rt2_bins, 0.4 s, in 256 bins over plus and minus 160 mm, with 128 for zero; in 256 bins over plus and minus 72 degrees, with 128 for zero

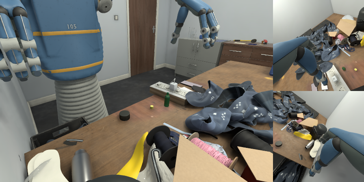R 622 -302 325, 0 0 -100, 100 0 0, 154, tips 26 -17 196, 37 167 199, 7 168 200, -22 168 194. L 759 344 337, 0 0 -100, -100 0 0, 149, tips 26 17 196, 35 -167 198, 7 -149 199, -22 -158 195. Camera 1138 -319 429, -68 58 -45, 65 76 -1

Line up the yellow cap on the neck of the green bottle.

0 128 127 128 128 128 128 0 128 128 128 128 128 128 128 128 128 128 128 128 128 128 128 128 128 128 72 128 128 128 124 128 128 130 165 80 131 178 62
